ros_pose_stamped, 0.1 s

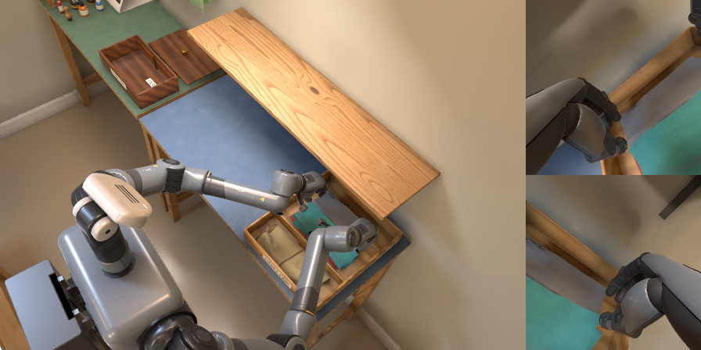R 728 -114 952, 16 1 -99, 98 7 17, 25, tips 17 26 124, 25 67 125, 6 68 125, -14 68 121. L 709 86 951, 17 0 -99, -99 -2 -17, 24, tips 17 -26 124, 25 -67 124, 6 -67 125, -14 -67 121. Base. Camera 42 -456 2259, 36 44 -82, 82 -57 5
right_pose: {position: {x: 0.7279, y: -0.1138, z: 0.9520}, orientation: {x: 0.678, y: 0.730, z: 0.059, w: 0.058}}
right_gripper: {position: 0.0249}
right_thumb: {thumb_x: 0.0170, thumb_y: 0.0261, thumb_z: 0.1238}
right_index: {index_x: 0.0254, index_y: 0.0672, index_z: 0.1245}
right_middle: {middle_x: 0.0056, middle_y: 0.0676, middle_z: 0.1247}
right_ring: {ring_x: -0.0144, ring_y: 0.0676, ring_z: 0.1213}
left_pose: {position: {x: 0.7090, y: 0.0861, z: 0.9505}, orientation: {x: -0.710, y: 0.699, z: -0.059, w: 0.061}}
left_gripper: {position: 0.0240}
left_thumb: {thumb_x: 0.0167, thumb_y: -0.0263, thumb_z: 0.1238}
left_index: {index_x: 0.0254, index_y: -0.0672, index_z: 0.1245}
left_middle: {middle_x: 0.0056, middle_y: -0.0666, middle_z: 0.1250}
left_ring: {ring_x: -0.0144, ring_y: -0.0674, ring_z: 0.1209}
base: {forward: 0.0000, left: 0.0000, turn_left: 0.000}

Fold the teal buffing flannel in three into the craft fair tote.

right_pose: {position: {x: 0.7123, y: -0.1150, z: 0.9669}, orientation: {x: 0.677, y: 0.729, z: 0.076, w: 0.072}}
right_thumb: {thumb_x: 0.0166, thumb_y: 0.0255, thumb_z: 0.1239}
right_index: {index_x: 0.0255, index_y: 0.0672, index_z: 0.1245}
right_middle: {middle_x: 0.0056, middle_y: 0.0675, middle_z: 0.1247}
right_ring: {ring_x: -0.0142, ring_y: 0.0677, ring_z: 0.1213}
left_pose: {position: {x: 0.6931, y: 0.0858, z: 0.9655}, orientation: {x: -0.709, y: 0.697, z: -0.073, w: 0.078}}
left_gripper: {position: 0.0242}
left_thumb: {thumb_x: 0.0166, thumb_y: -0.0265, thumb_z: 0.1238}
left_index: {index_x: 0.0252, index_y: -0.0674, index_z: 0.1251}
left_middle: {middle_x: 0.0056, middle_y: -0.0665, middle_z: 0.1250}
left_ring: {ring_x: -0.0143, ring_y: -0.0674, ring_z: 0.1208}
